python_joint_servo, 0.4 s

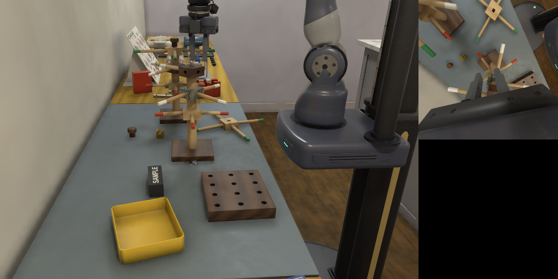R joints 22 16 94 -1 69 -94, 410 -145 1094, 0 -1 -100, -95 31 -1, 28. Torso joints 550. Base. Camera 462 1009 1323, -7 -91 -40, -100 7 1
arm.servo_j([0.388, 0.282, 1.648, -0.009, 1.203, -1.637])
arm.gripper.move(0.028)
torso.move(0.550)
base.move(0.000, 0.000, 0.000)

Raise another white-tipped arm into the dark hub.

arm.servo_j([0.386, 0.272, 1.783, -0.004, 1.078, -1.335])
